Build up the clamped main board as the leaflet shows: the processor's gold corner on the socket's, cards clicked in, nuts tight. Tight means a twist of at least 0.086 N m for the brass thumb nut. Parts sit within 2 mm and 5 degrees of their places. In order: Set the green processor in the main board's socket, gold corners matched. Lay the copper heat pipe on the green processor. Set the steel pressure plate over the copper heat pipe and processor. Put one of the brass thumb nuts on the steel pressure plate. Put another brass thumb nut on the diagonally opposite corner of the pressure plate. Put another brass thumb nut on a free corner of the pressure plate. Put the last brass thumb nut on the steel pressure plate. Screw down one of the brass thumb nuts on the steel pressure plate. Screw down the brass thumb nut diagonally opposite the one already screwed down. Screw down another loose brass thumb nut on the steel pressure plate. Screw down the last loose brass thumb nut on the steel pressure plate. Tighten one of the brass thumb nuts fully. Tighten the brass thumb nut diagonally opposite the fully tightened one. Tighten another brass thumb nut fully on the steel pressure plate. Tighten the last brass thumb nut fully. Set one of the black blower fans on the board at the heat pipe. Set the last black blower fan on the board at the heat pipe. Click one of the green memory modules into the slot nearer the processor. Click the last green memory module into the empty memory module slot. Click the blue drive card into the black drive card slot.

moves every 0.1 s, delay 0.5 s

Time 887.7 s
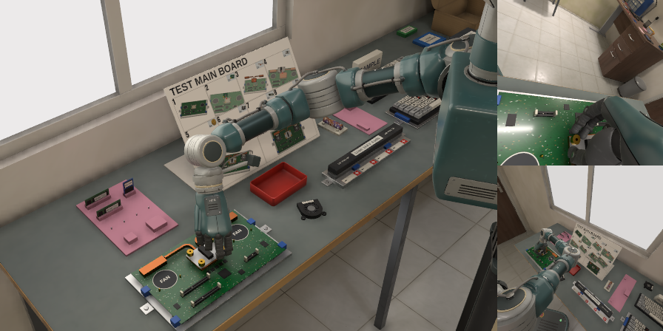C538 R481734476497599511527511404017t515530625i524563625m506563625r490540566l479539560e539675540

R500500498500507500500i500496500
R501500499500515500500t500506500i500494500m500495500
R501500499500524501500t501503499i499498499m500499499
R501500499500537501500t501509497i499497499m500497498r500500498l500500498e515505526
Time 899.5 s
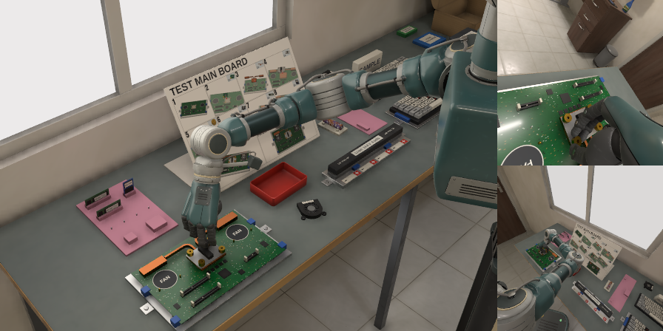C538 R475734483502600510472510405007t514535624i523556624m507558625r490540565l479539558e546681547

R499501501500555500500e496514473
R499501502501555500500m500492496r500501498l500501498
R499501502501555500500e490508462
R500501501501555500500
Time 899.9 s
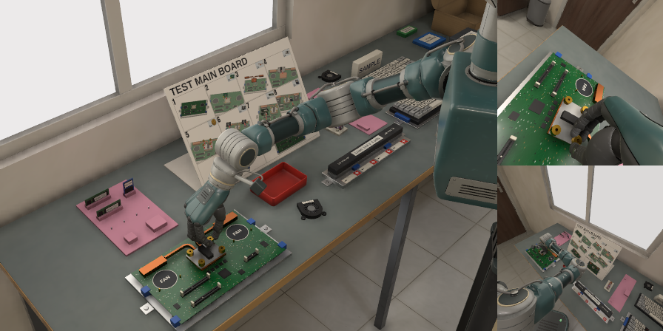C538 R474734482507600506415509448006t515536624i523555624m506558625r490540561l479539555e553689549

R500501501501554500500t507518494i498494498r499501499l500501499
R501501501502538500500
R501500501502517500500t509518494m500495498r499501499l500501499
hold
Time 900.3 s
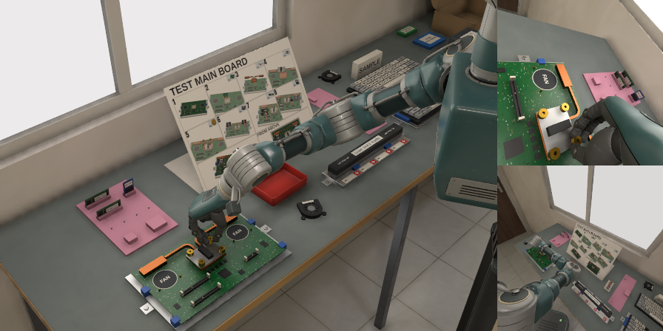C538 R474734482508600498403508523005t512536624i524556624m505556624r491540558l479540553e553695538

hold
R500500501500498500500t509515495r500501499
R500500501500492500500t504506498i499497499m500498499
R500496501500475500500t500499500i500501500m500501500r500499500e502496524
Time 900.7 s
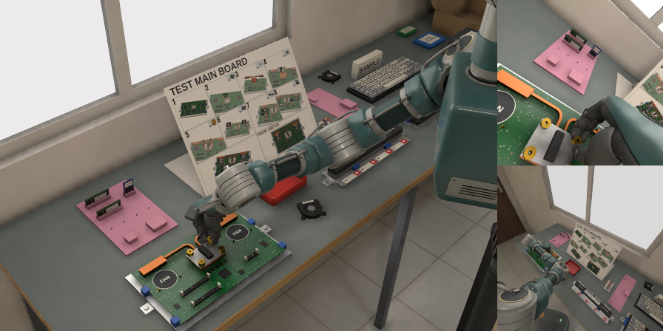C538 R474734482504600494440507579005t510536623i523556624m506556624r490541557l478541552e549697522

R500493500501458499500t500499500r500499501e504493538
R500493500501447500500t500499500i500502500m500502500e507490545
R501496498500442500500t500499500i500502500m500503500e508488545
R501498498500441500500t500498500i500502500l500500501e507484541
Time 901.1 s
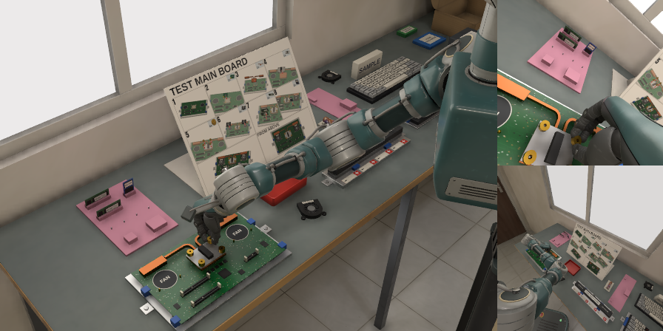C538 R474733482504600494441507581005t510536623i523556624m506556624r490542556l478542551e549697521

R501499498500441500500t503498500i500503500m500503500r500500502l500499501
R501499498500442500500m500502501l500499501
R501499498499444500500t503499501i500503501r500499506l501497503
R501499498499446500500t502499501m501501501r500499504l501498506
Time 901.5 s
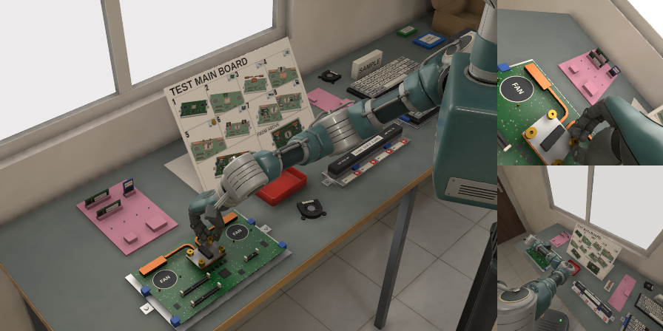C538 R474732483507600498409507542009t510534624i523557624m506558624r490541557l478542551e551695534

R501499498499448500500t502499501e485479501
R501499498499448500500r500500502
R501498498499447500500t501500500m500501500r500500502l500500502
R501499498500445500500r500500502e474484472
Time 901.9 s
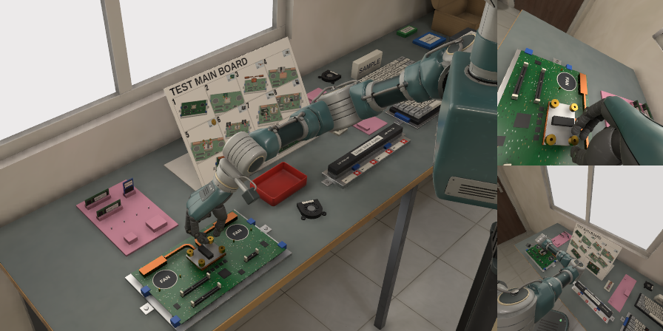C538 R474732483508600506408509461014t512532624i523560624m506561624r490541558l478541552e553688549

R501500499500443500500r500500502
R501502499500451500500r500500502
R502504498499472500500
R502505499500490500500
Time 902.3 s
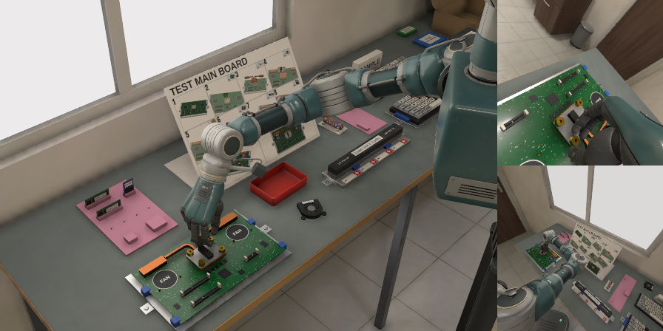C538 R474732483503599510460510409017t514531625i523563625m507562625r490540563l479539558e547680549

hold
R501501500
Ri501501500
hold
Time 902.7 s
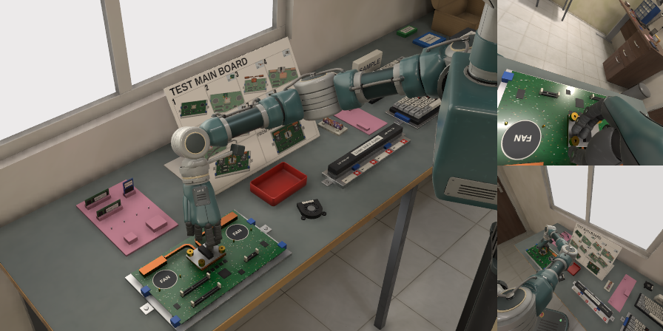C538 R474733483496599510534511406017t515531625i523563625m506563625r490540565l478539559e537674536

R501500499500502500500t500505500i500496500m500496500
R501500499500504500500t500506500m500495500
R501500499501509501500t500503500i500495500m500495500
R500500499501517501500t501503499i500499500m500500499
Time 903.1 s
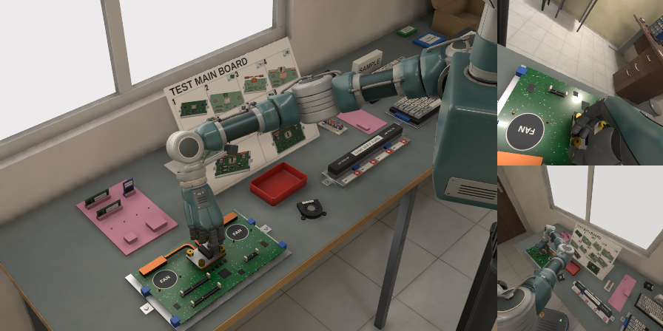C538 R474734483496599509542510410017t515531625i523562625m506563625r490540566l478539559e536674534

R500500499500528500500t501509497i500498499m500498498r500500499
R500501499500541500500t502517494i499495497m499495497r500500497l501501498e518509528
R499501499500549501500t503521492i498492496m499493497
R499502499500551501500t504519493i498493497r500500497l501501497
R498502499500551500500i499494498r500500497e519512518
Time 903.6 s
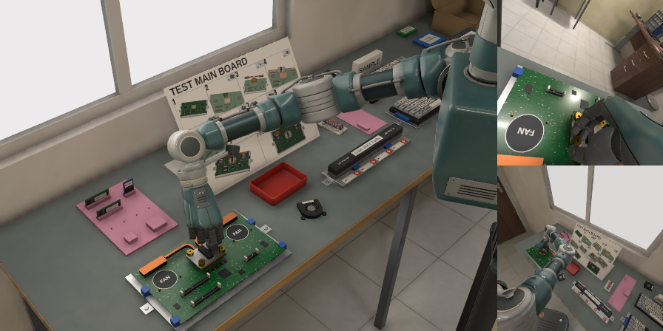C538 R474734483496599510536511407010t514533625i524559625m506559625r490540566l478539559e537675535

R497503499501550500500t508518494m499492497l500500498
R496503500501550500500i499496499r500500497l500500498
R497503501501552500500t507519493i499498499l500500498
R498501501501554501500m499491496r500501497l500501498
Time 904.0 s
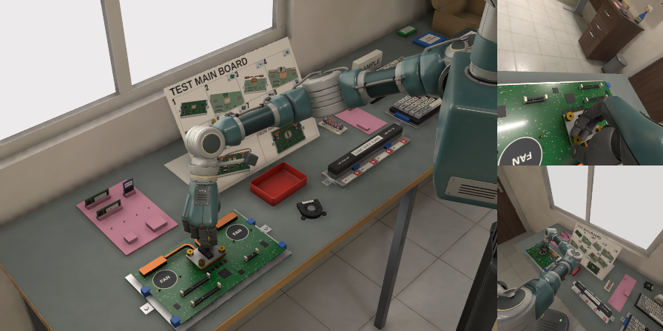C538 R474734483500599510484510402006t512536624i523556624m507558624r490540564l479539557e544678546

R499501500501555501500t508519493i499494498m499493497l500501498
R499501501501555501500
R499501499500555501500t510518494i498492497m500497499r500501498l500501498
R499501500501555500500
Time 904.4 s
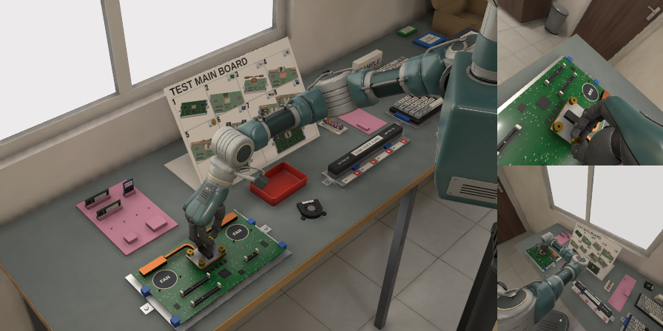C538 R474734483506600507424509435005t512536624i523554623m507559625r490540560l479540555e551683552

R499500499501555500500i498491497m501500500e488508455
R500500499501553500500t513517494r499502499
R499500498501535501500m500499499
R499500497501515500500t509517494m499497498
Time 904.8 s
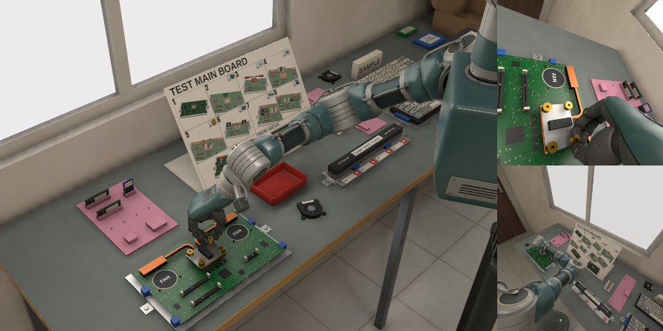C538 R474734483508600501400508506004t511537623i524557625m505554623r490541558l478541552e552691544

Rm499497499
hold
hold
R499499498500497500500t511509497i499496498m501500500r500499502l500499501
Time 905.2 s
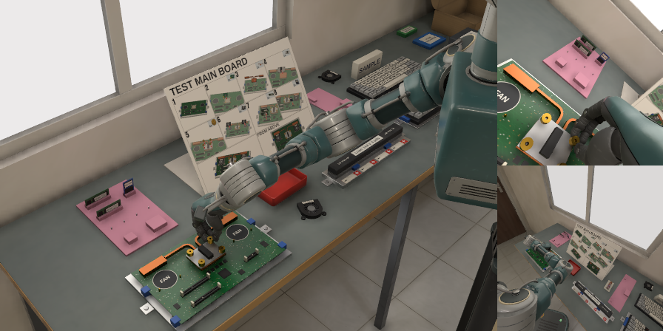C538 R474734483505600495433507574000t507539622i524556624m506553622r490542556l478542551e548695527

R499499498500492500500t510499501i500502500m501506502r500498506l501499503
R499496498500477500500t510490503i500506501m501510503l501498507
R498492497500459500500t510490503i500507501m500510503r500498507l501499505e504492535
R498492497501447500500t510492502m500506501e506488544
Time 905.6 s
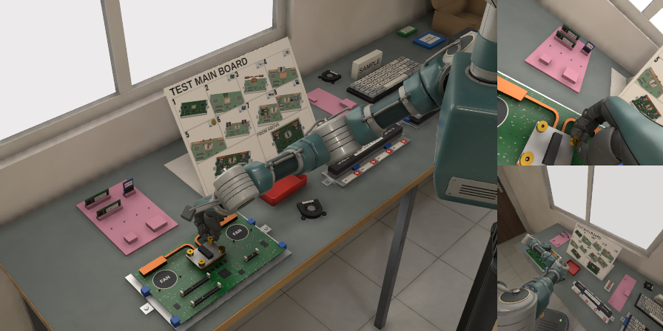C538 R474734483504600495443507582000t505542621i524556624m505552622r490543556l478542551e548695523

R500496498501443500500t506496500i500502500m500502500l500500502e508486544
R502499498500441499500t501499500r500500502e508484541
R502499498500440499500t498501500l500500502
R501499498500443500500
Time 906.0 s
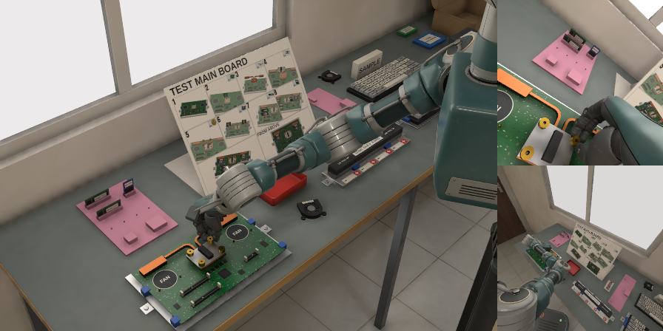C538 R474734483505600495432507573006t507537623i524558625m506557624r490541561l479540554e548695527

R501499497499446500500
R503499495499448500500i501498500e491478510
R505499493499449500500i501496500e487480501
R507500491499449499500i502494499
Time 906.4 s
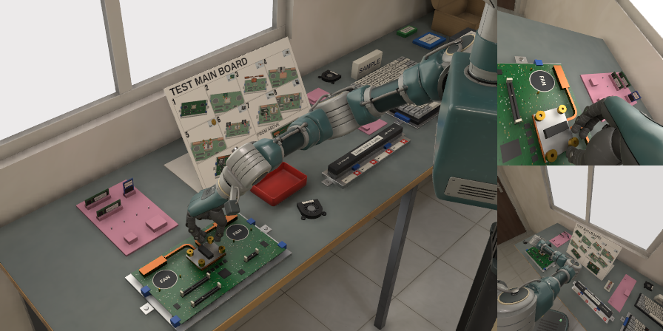C538 R474732483508600502400508504019t517529624i524563625m506563625r490540565l478540558e551690544

R503499497500449500500i501498500
R501500500500448499500
R501501500500445499500i500501500e474486466
R501502498500445500500
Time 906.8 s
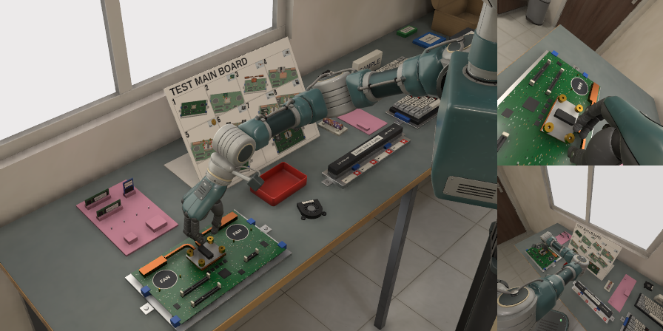C538 R472732485505600508426509434019t515530625i522567626m506563625r490540566l478540559e550681553

R501503498500462501500
R502504499500484500500
R502504501
hold
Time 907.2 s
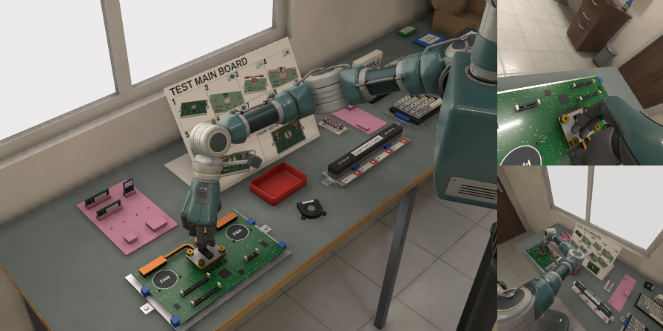C538 R474732483500599511489511401017t515530625i524562626m506562625r490540566l478540559e543676546

hold
R500501499500503500500t500503500i500498500m500498500
R500500499500507500500t500506500i500496500m500495500
R500500499500515500500t500506500i500496500
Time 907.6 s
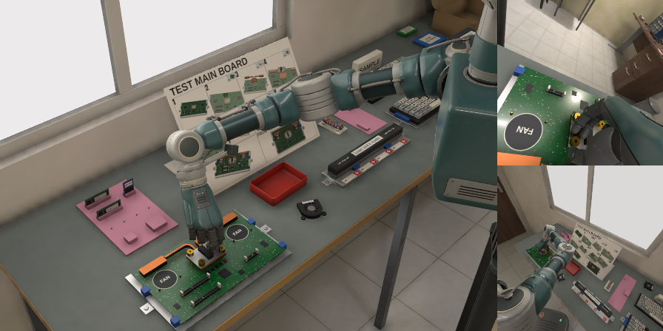C538 R474734483495599510541511410017t515530625i524563625m506563625r490540566l478540559e536673535

R500501499501524500500t500501499i500495500m500495500
R500501499501537501500t501506498i500499499m500500499e516506528
R500501499501548501500t502513495i499497498m499497498r500500497l501500498
R499502500500553501500t503521493i498494497m499496497
